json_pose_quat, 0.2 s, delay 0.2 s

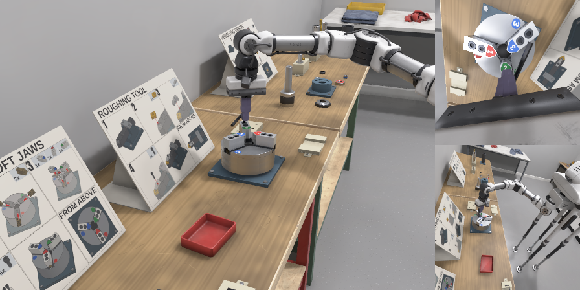R 836 -7 162, 0 0 -100, 83 56 0, 0. Base. Camera 378 1203 688, 37 -82 -43, -91 -41 -1
{"arm": {"position": [0.836, -0.007, 0.162], "rotation": [0.001, -0.471, -0.882, -0.001], "gripper": 0.000}, "base": [0.000, 0.000, 0.000]}

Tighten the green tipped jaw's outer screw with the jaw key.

{"arm": {"position": [0.889, -0.052, 0.161], "rotation": [0.002, -0.407, -0.913, -0.003]}}
